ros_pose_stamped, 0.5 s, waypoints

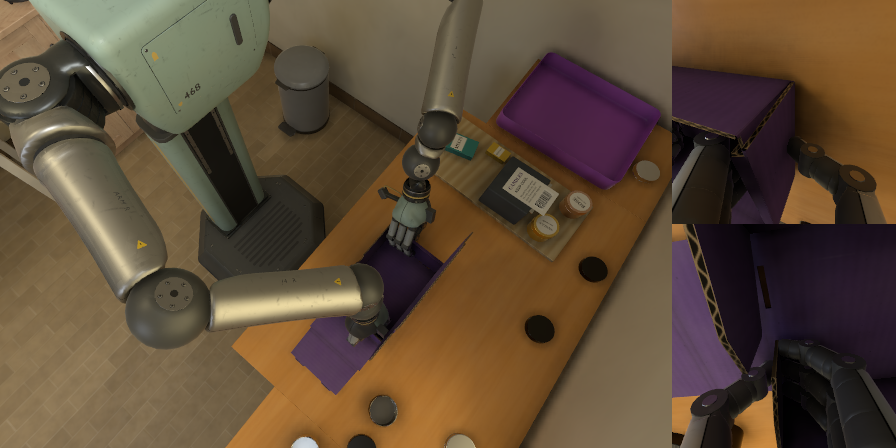R 606 -110 20, 17 -1 -99, 6 100 0, 0, tips 0 -13 144, 23 3 142, 0 3 146, -23 3 144. L 552 110 32, 32 -35 -88, 13 94 -33, 4, tips 0 11 143, 23 -11 145, 0 -11 146, -23 -12 144. Base. Camera 618 -241 957, -24 28 -93, 76 66 0
right_pose: {position: {x: 0.6059, y: -0.1098, z: 0.0202}, orientation: {x: 0.029, y: 0.996, z: -0.002, w: 0.086}}
right_gripper: {position: 0.0000}
right_thumb: {thumb_x: 0.0000, thumb_y: -0.0128, thumb_z: 0.1436}
right_index: {index_x: 0.0230, index_y: 0.0027, index_z: 0.1421}
right_middle: {middle_x: 0.0000, middle_y: 0.0035, middle_z: 0.1455}
right_ring: {ring_x: -0.0230, ring_y: 0.0032, ring_z: 0.1441}
left_pose: {position: {x: 0.5522, y: 0.1096, z: 0.0316}, orientation: {x: 0.034, y: 0.969, z: -0.177, w: 0.170}}
left_gripper: {position: 0.0043}
left_thumb: {thumb_x: 0.0000, thumb_y: 0.0109, thumb_z: 0.1427}
left_index: {index_x: 0.0230, index_y: -0.0112, index_z: 0.1455}
left_middle: {middle_x: 0.0000, middle_y: -0.0110, middle_z: 0.1456}
left_ring: {ring_x: -0.0230, ring_y: -0.0124, ring_z: 0.1441}
base: {forward: 0.0000, left: 0.0000, turn_left: 0.000}

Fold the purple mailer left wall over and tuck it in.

right_pose: {position: {x: 0.6058, y: -0.1077, z: 0.0633}, orientation: {x: 0.026, y: 0.996, z: 0.003, w: 0.087}}
right_gripper: {position: 0.0107}
right_thumb: {thumb_x: 0.0000, thumb_y: -0.0199, thumb_z: 0.1449}
right_index: {index_x: 0.0230, index_y: 0.0117, index_z: 0.1445}
right_middle: {middle_x: 0.0000, middle_y: 0.0123, middle_z: 0.1463}
right_ring: {ring_x: -0.0230, ring_y: 0.0122, ring_z: 0.1451}
left_pose: {position: {x: 0.5544, y: 0.1061, z: 0.0310}, orientation: {x: 0.035, y: 0.969, z: -0.180, w: 0.169}}
left_gripper: {position: 0.0000}
left_thumb: {thumb_x: 0.0000, thumb_y: -0.0088, thumb_z: 0.1326}
left_index: {index_x: 0.0230, index_y: -0.0001, index_z: 0.1414}
left_middle: {middle_x: 0.0000, middle_y: 0.0010, middle_z: 0.1406}
left_ring: {ring_x: -0.0230, ring_y: -0.0064, ring_z: 0.1421}
